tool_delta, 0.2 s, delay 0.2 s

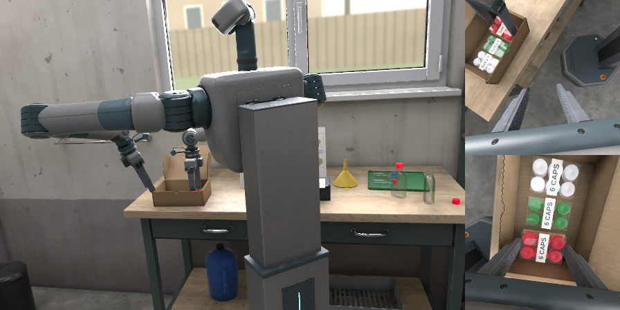R -219 644 1761, 0 100 -1, 16 1 99, 91. L -381 530 1547, 31 94 16, 46 0 -89, 60. Base. Camera 690, -2 26 96, 100 8 0

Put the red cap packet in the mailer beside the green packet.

R500502518499501500515 L500500500 B500500500
